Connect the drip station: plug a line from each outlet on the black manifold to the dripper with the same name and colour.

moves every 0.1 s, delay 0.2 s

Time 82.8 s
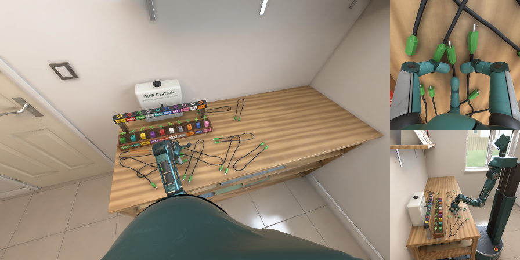C550 R468675342500600501472501404024t500480636i518510636m482510636e485644270

R503500500
hold
R501501502i500500501
hold
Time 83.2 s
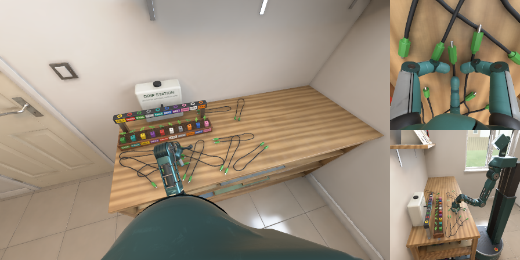C550 R470674340500600500472500404024t500480636i518510636m482510636e487644267

hold
hold
R497502500m500500501
R493502499
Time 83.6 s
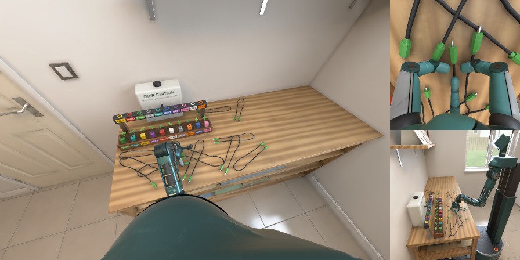C550 R470674340500600500472500404024t500480636i517510637m482510636e487644268

R485502498
R479502498i500500499
R476502499
R476501500m496502503
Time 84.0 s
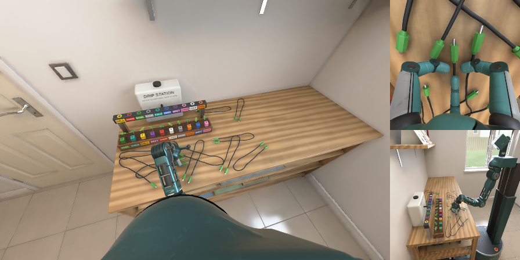C550 R466675340500600500472500404022t500480636i517510637m485509635e485644268

R484499500
R493497500m495503504
R501494501i501500500
R507492502m496502502
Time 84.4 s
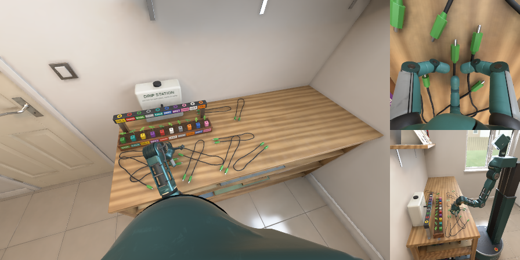C550 R459674340500600500472500404023t500480637i517510636m484509636e482643270

R510493503m499501500
R511496503m501499498
R508499502m502499498
hold
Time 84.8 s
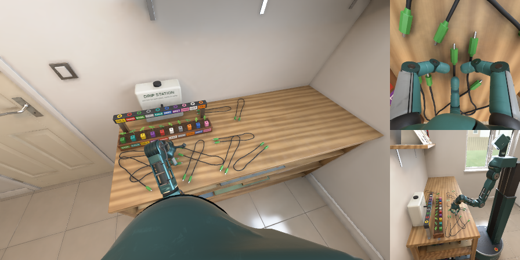C550 R462672341500600500472500404026t500480636i518510636m480511638e483643271

R500500500
hold
hold
R501501500501500496500
R502502501502500491500
